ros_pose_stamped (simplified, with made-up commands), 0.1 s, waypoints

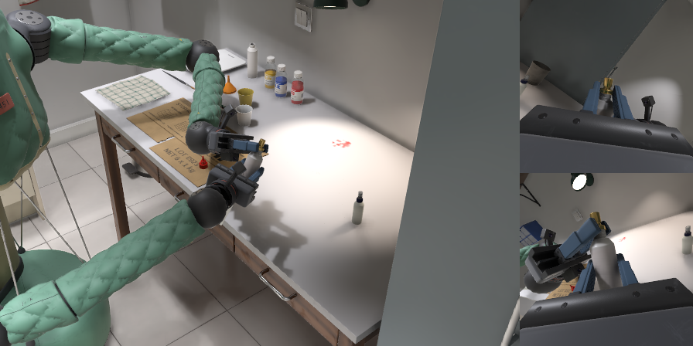R 828 -73 187, 26 96 -11, 93 -28 -22, 37. L 843 -57 239, 84 -47 27, -54 -72 44, 23. Camera 1090 -1217 1014, -17 80 -58, 98 21 1
right_pose: {position: {x: 0.8284, y: -0.0730, z: 0.1874}, orientation: {x: -0.638, y: -0.383, z: -0.483, w: 0.462}}
right_gripper: {position: 0.0371}
left_pose: {position: {x: 0.8432, y: -0.0575, z: 0.2388}, orientation: {x: 0.603, y: -0.010, z: 0.704, w: 0.374}}
left_gripper: {position: 0.0230}

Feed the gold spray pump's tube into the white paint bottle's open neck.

right_pose: {position: {x: 0.8289, y: -0.0726, z: 0.1874}, orientation: {x: -0.640, y: -0.385, z: -0.480, w: 0.461}}
right_gripper: {position: 0.0333}
left_pose: {position: {x: 0.8423, y: -0.0572, z: 0.2376}, orientation: {x: 0.603, y: -0.007, z: 0.706, w: 0.371}}
left_gripper: {position: 0.0201}
